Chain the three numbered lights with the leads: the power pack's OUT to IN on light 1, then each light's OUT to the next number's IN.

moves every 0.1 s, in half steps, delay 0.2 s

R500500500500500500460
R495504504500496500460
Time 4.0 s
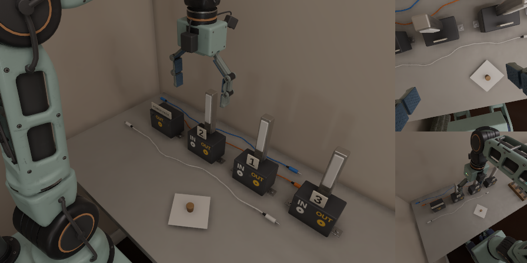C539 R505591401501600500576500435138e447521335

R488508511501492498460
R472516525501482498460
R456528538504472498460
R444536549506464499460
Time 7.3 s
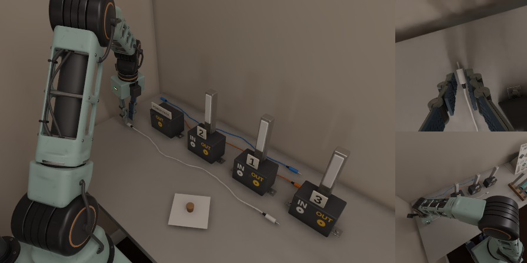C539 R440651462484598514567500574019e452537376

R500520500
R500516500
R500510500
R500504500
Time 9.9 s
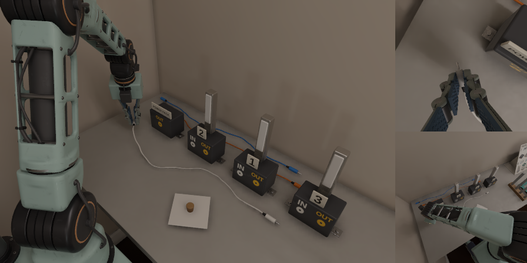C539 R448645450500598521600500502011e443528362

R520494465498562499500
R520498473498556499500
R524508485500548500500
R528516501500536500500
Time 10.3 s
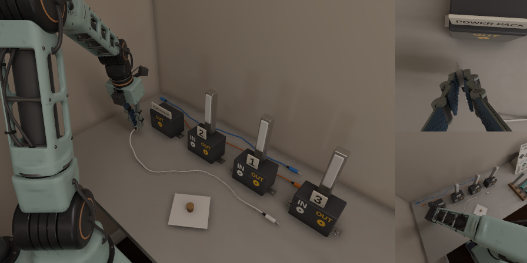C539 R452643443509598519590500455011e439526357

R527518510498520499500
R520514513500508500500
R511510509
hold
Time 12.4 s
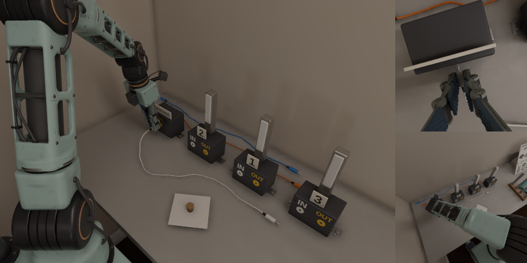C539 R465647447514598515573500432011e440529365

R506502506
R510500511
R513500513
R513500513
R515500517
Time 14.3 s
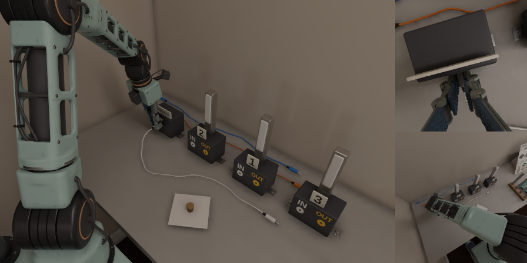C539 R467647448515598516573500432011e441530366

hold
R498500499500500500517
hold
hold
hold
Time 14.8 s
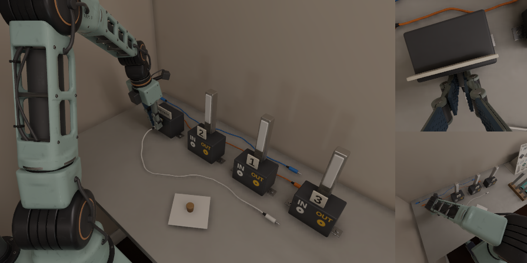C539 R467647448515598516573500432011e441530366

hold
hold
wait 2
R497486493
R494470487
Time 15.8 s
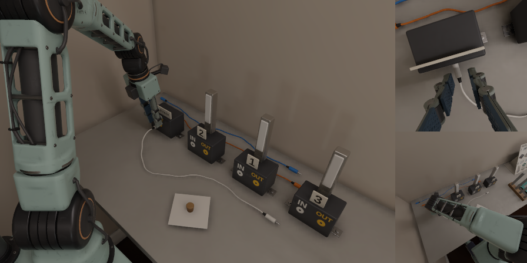C539 R467637443515598515570500429028e440526357

R567482422500538500500
R575490422498540499500
R574494424497540501500
R575496425497540501500
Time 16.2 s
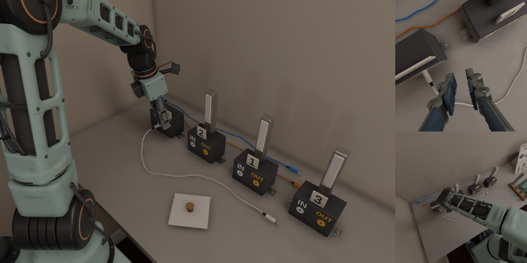C539 R478632428518598512552501414018e441523347

R577496426498542499500
R577498426498542499500
R578498424500540500500
R577502426498540499500
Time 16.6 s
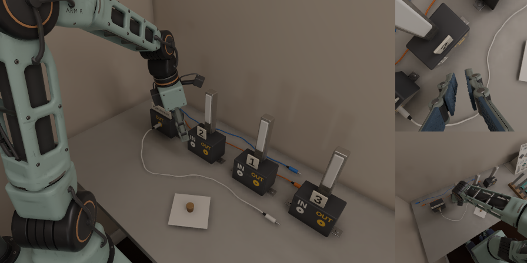C539 R494631412520598505523500403018e444521340

R579504427498542499500
R577506429498540499500
R578508424498540499500
R577510426498540499500
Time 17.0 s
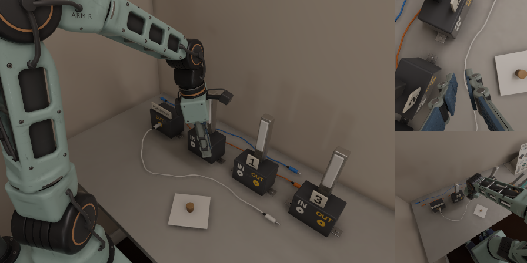C539 R511631395520598498492500400018e446521338

R576510428499540497500
R577512426499540497500
R577510429500540500500
R581512431500540500500
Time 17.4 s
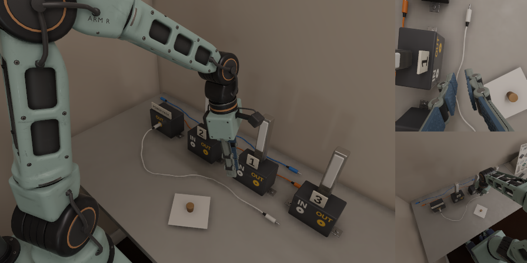C539 R528633378519598492462500407018e450522341

R575524437498536499500
R564540446498530499500e548526551
R547554461499520497500
R529558478499510497500
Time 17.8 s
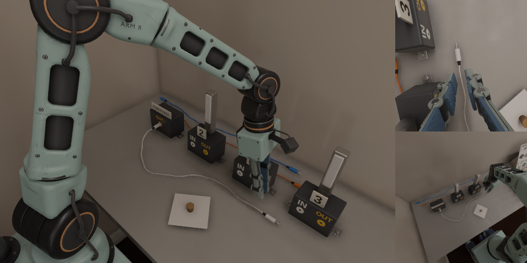C539 R545638364515598487437499422018e459526349

R511544490
R505530496
R501512498501500498500
R500504500
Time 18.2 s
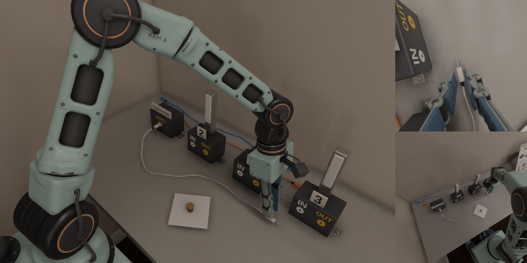C539 R550648359515598485432499427018e468531357

hold
hold
R499506502
R501512503500502500500
R503518502
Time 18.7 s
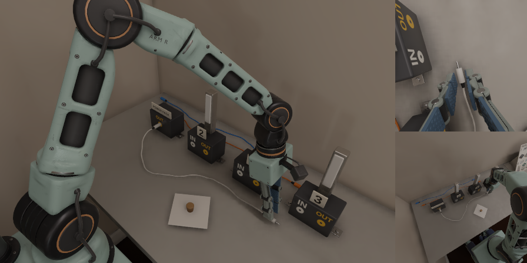C539 R550649359515598486432500427018e468531357

R503522502500502500500
R501522503
R499518502
R500512500
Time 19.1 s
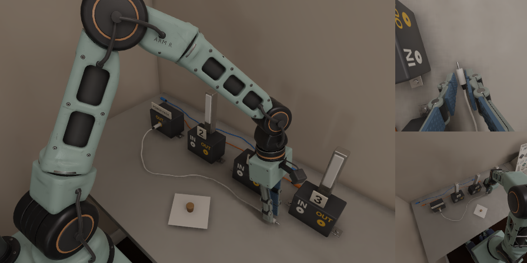C539 R551654359515598485431500428018e471533360

R501510498
hold
hold
R500506500500500500491
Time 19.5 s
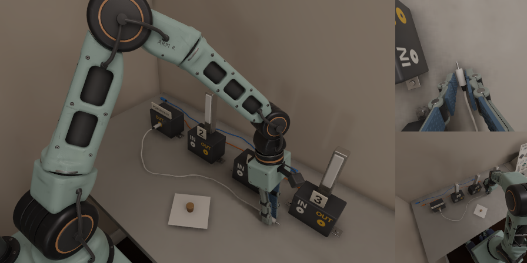C539 R551656360515598486431500428018e471534360

R500506500500500500491
R500506500500500500491
R502506501500500500488
hold
hold
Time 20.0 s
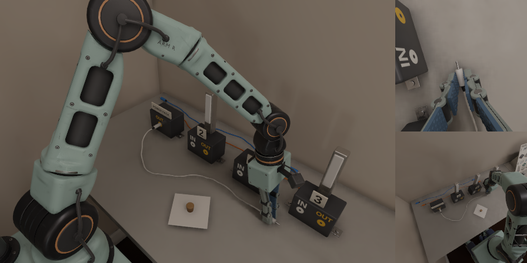C539 R551656359515598486431500428011e471534360

R502498501
R500486500
R494466501500494500500
R485446505500484500500
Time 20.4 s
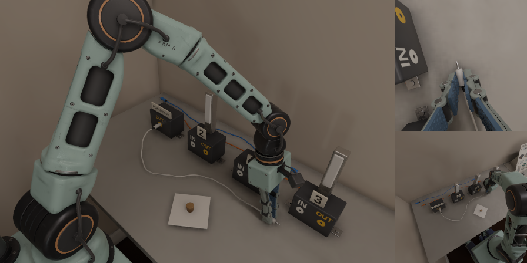C539 R551656360515598486431500428011e471534360

R471446512500470500500
R457462518500456500500
R450482522499446502500
R449496524499442502500
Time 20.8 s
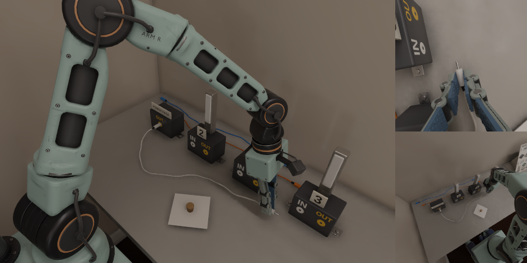C539 R547646361517598488440501420011e464528353

R453502529500438500500
R459500530500436500500
R463494531502436501500
R465492532501436503500
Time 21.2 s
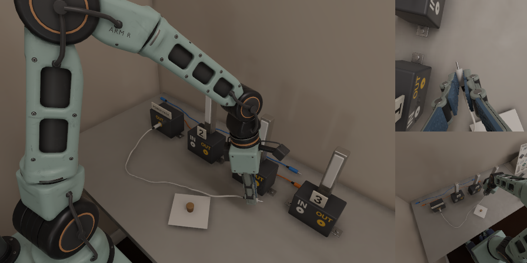C539 R536644367521598497486500401011e455523342

R464492529500436500500
R462494525500436500500
R461500523502438501500
R466506523501440503500
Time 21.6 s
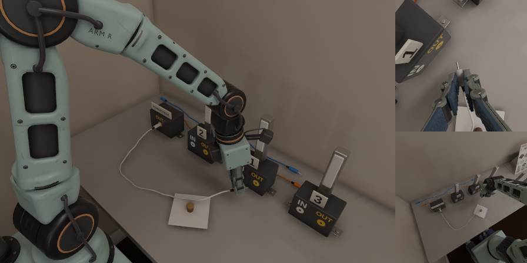C539 R529643373520598505529499404011e452522337

R480514527500450500500
R495522533500466500500
R506522528500480500500
R510516521502490501500
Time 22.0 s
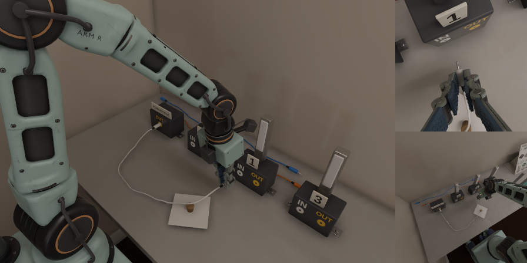C539 R522644379516598514566500425011e451521335

R508510513
R504504505500500500500
hold
hold
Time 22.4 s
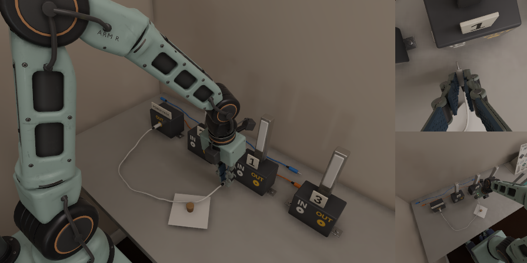C539 R523648383514598515573501432011e455523340

hold
R507500500
R513498499
R519498500
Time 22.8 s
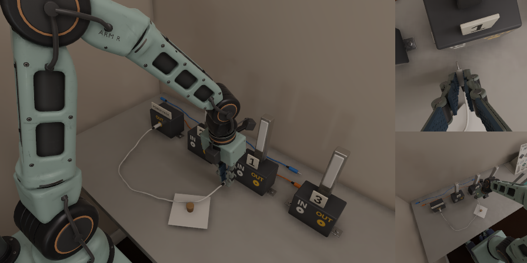C539 R524648383514598515573500432011e455523340

R519498503
R516500505
R509498508
R506500509
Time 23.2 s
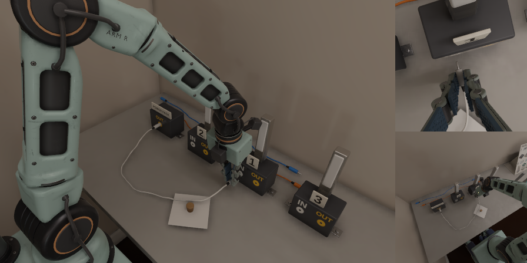C539 R527647384514598515573500432011e457523342

R507500507
R509500508
R507500507
hold
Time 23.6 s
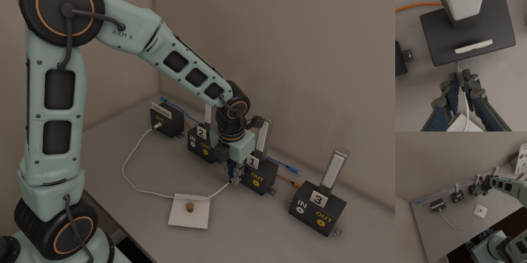C539 R529647386514598515573500432011e459524344

R503498502501500498500
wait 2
R506500506
R510500511
R513500513
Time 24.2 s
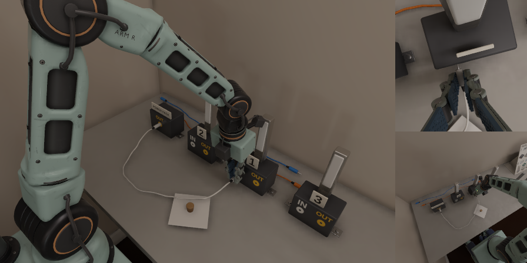C539 R530647386514598515573500432011e459524344

R515500514
R515500517
R519500519
hold
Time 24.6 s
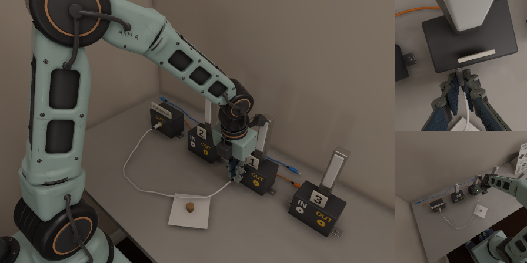C539 R530647387513598514573500432011e460525346

hold
hold
hold
R509500508
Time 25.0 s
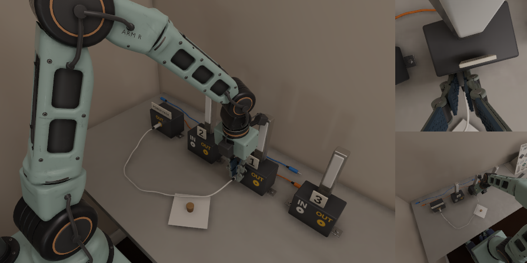C539 R531647388513598514573500432011e461525346

R504500505
R500500500
R498500496
R496500495
hold
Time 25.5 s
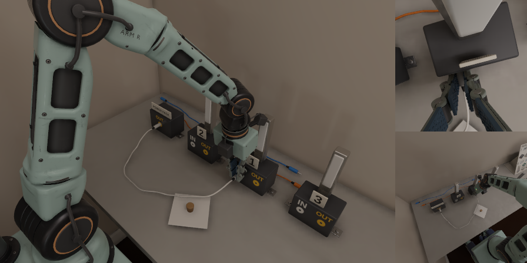C539 R531647388514598515573500432011e460525346

hold
R500500500500500500500
hold
hold
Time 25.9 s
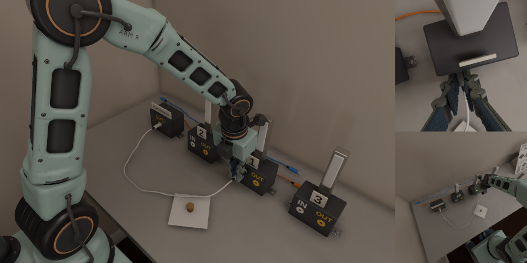C539 R531647388515598516573500432011e460525345

hold
R498500499500500500517
hold
hold
hold
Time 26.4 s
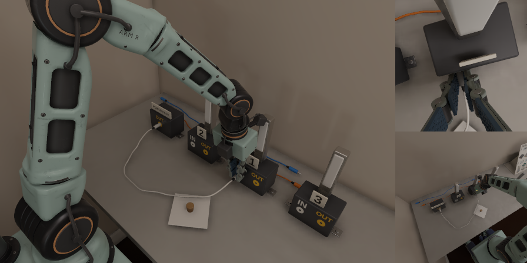C539 R531647388515598516573500432011e460525345

hold
hold
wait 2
R496486495
R491468492499500502500
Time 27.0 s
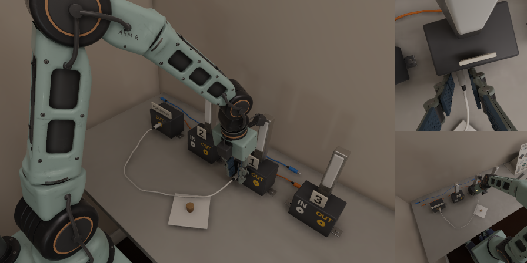C539 R531647388515598516573500432028e460525345

R477444495499494502500
R462428506500488500500
R443426525500480500500
R430434545500472500490
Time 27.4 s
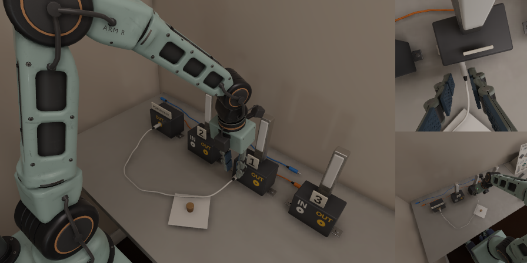C539 R528639387514598516575500434028e455523341

R426450562499468502500
R428462570499466502500
R428468577500464500500
R428470582500464500500
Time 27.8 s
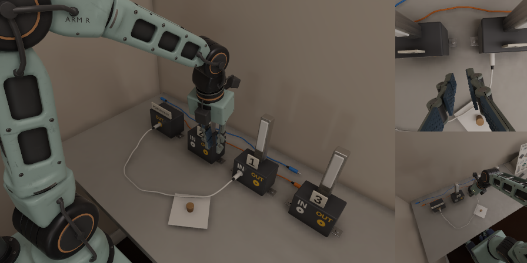C539 R513625398510598518587500451018e447520332

R434474583501464503500
R439482587501462503500
R446488594502462501500
R452494595502464501500
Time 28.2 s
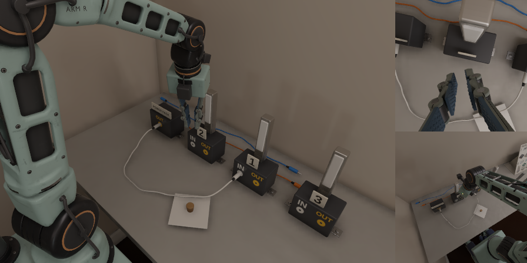C539 R498619416505598520597500477018e446521334

R460500598502464501500
R462504602502462501500
R465508601502464501500
R466512604502464501500
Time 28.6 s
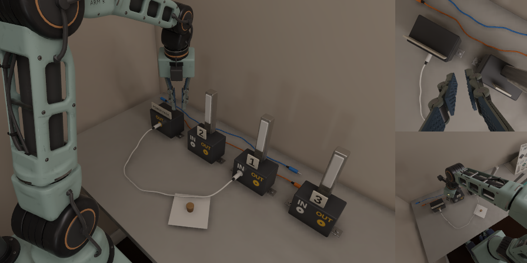C539 R488618437499598520600500505018e449523346

R467516602503464499500
R468518601503464499500
R466522600502462501500
R466530597502462501500
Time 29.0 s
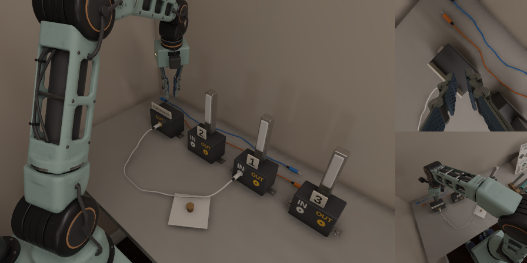C539 R480621460493598519595500533018e454530364

R467540591503462499500
R469550585503462499500
R473566571502468501500
R477576557503474502500
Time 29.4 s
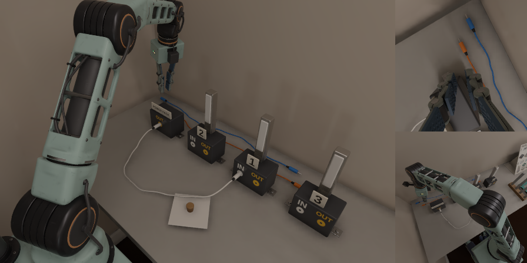C539 R473628480488598515581501559018e459544383

R486574536504484501500
R491562521503492499500
R495544508
R498528503
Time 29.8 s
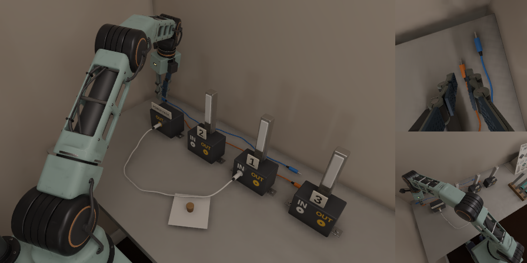C539 R468644491485598514570501572018e461559396

R500512500
hold
hold
hold
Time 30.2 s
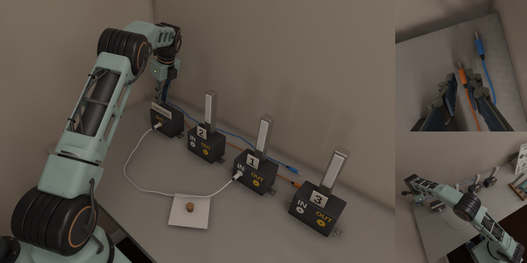C539 R468650492485598514569500572018e461562398

R500504500
R503510499500498500500
R503516499e495504504
R503520499
R500522500
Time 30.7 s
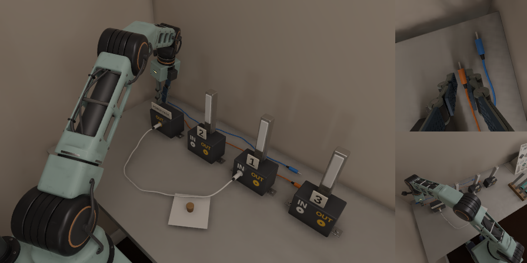C539 R468651492485598514569500573018e461562398

R501520498
R500514500
R499508502
hold
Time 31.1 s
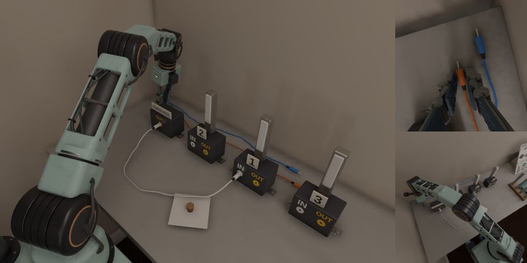C539 R468655492485598514569500573018e461564399

R500502500
hold
hold
R500502500500500500482
hold
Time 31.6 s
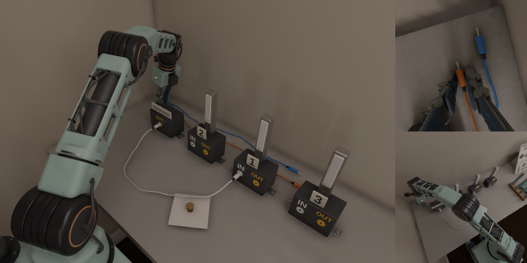C539 R468656492485598514569500573018e461564399

hold
hold
hold
hold
